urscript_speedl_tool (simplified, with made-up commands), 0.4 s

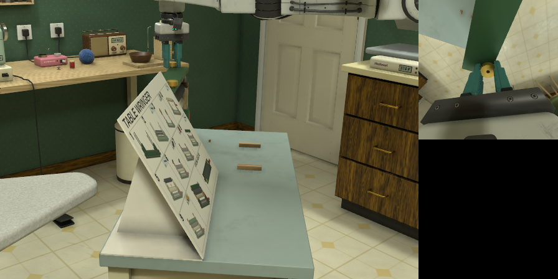R -108 293 1579, 0 100 1, -90 0 -43, 25. Base. Camera 517, 1 32 95, 100 -2 0

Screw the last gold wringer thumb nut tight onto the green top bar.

speedl(in_tool([0.000, -0.001, 0.000, 0.00, 0.01, 2.05]), a=5)
rq_move(254)
set_base([0.000, 0.000, 0.000])
